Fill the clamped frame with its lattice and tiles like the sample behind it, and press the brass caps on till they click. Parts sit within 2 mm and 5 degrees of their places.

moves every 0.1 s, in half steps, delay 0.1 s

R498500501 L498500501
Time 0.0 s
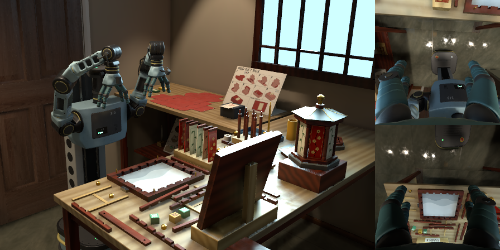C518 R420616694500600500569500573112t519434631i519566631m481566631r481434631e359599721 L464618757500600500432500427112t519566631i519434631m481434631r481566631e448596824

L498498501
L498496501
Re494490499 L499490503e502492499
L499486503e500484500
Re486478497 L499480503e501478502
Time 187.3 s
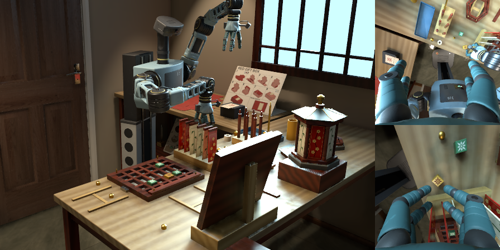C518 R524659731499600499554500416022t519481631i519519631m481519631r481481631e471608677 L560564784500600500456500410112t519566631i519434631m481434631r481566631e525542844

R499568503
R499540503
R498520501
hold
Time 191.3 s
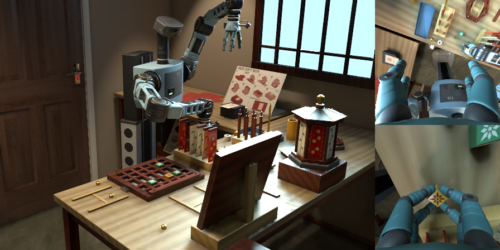C518 R524683731500600500554500416006t519489630i519511631m481511631r481490631e469619678 L560564784500600500456500410112t519566631i519434631m481434631r481566631e525542844

R498428501
R498394501e505452497
R498368501
R497346499
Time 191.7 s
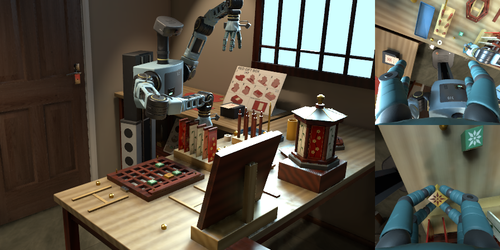C518 R524672731500600500554500416006t519489630i519511631m481511631r481490631e469614677 L560564784500600500456500410112t519566631i519434631m481434631r481566631e525542844

R492334495501502502500
R473336477499508503500
R450350454499514503500
R425378425498518501500
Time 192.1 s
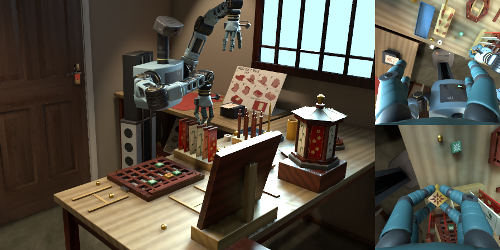C518 R522644729500600500553500415006t519489630i519511631m481511631r481490631e469604676 L560564784500600500456500410112t519566631i519434631m481434631r481566631e525542844

R403406403500520500500
R388436387500522500500
R382456379499524503500
R378476376499524503500
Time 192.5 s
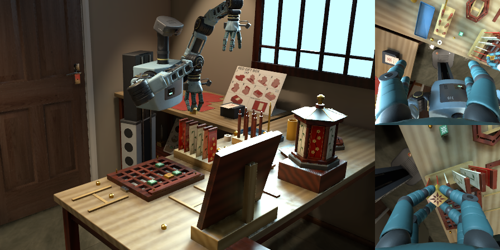C518 R508626714501600500543500410006t519489630i519511631m481511631r481490631e449599673 L560564784500600500456500410112t519566631i519434631m481434631r481566631e525542844

R378488376498526504500
R378504376498526504500
R377518377498526504500
R382538381498526501500
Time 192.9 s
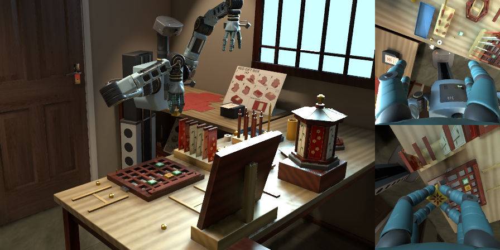C518 R487624692501600501529500404006t519489630i519511631m481511631r481490631e420602679 L559564784500600500456500410112t519566631i519434631m481434631r481566631e525542844

R385560386498526501500e381488592
R397586398497526502500e403474590
R408610410497524502500e429472578
R426632427497522502500
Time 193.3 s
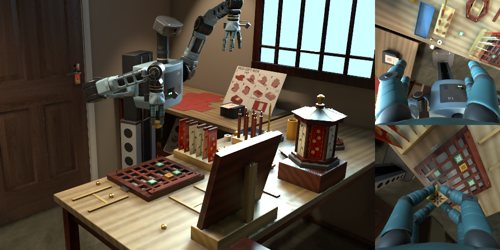C518 R468633672501600501514501401006t519489630i519511631m481511631r481490631e399602694 L559564784500600500455500410112t519566631i519434631m481434631r481566631e525542844

R442646445497520502500
R460648464497518502500
R474638479496516501500
R485612491497512499500t499507498i501487494e502504496
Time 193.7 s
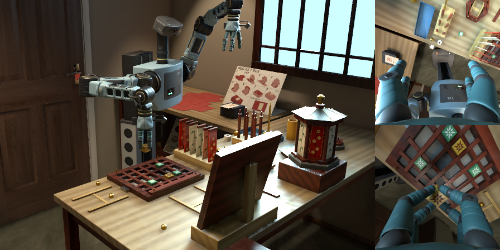C518 R458657661500600501502501400006t519489630i519511631m481511631r481490631e393599701 L559564784500600500456500410112t519566631i519434631m481434631r481566631e525542844

R492584498
R494552502497504499500
R497528502
R499512503
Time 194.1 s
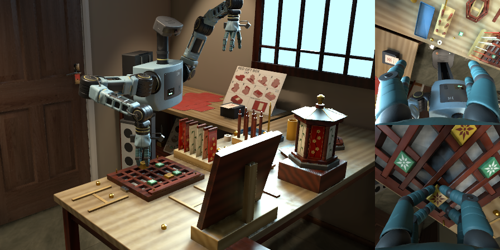C518 R456674659500600500496500400006t519489631i519511631m481511631r481490631e394600700 L559564784500600500456500410112t519566631i519434631m481434631r481566631e525542844

R499504503
hold
hold
R499500503
R501504504
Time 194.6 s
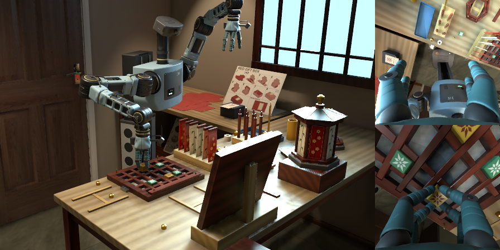C518 R456676659500600500496500400006t519489631i519511631m481511631r481490631e394600699 L559564784500600500456500410112t519566631i519434631m481434631r481566631e525542843

R501510504501500502500
R501514504
R499518503
R498520501
